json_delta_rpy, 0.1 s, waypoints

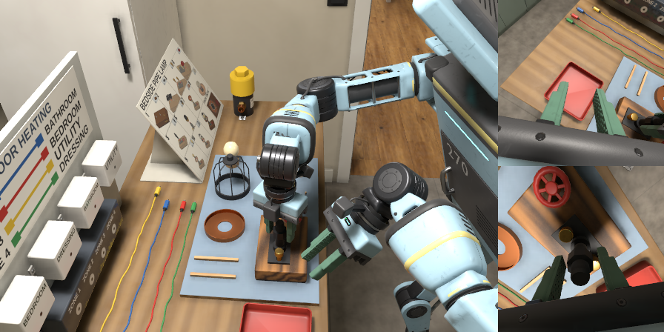R 526 -21 116, -1 0 -100, -73 68 0, 44. L 506 177 239, 70 7 -71, 9 -100 0, 35. Base. Camera 680 700 927, -10 -76 -64, -99 16 -4

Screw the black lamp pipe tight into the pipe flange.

{"right": {"position": {"x": 0.0, "y": 0.4, "z": 0.5}, "rotation": {"roll": 0.4, "pitch": 0.2, "yaw": 27.0}}, "left": {"position": {"x": 0.1, "y": 0.1, "z": -0.4}, "rotation": {"roll": -0.3, "pitch": -0.2, "yaw": -0.5}}, "base": {"forward": -0.3, "left": -0.3, "turn_left": 0.0}}
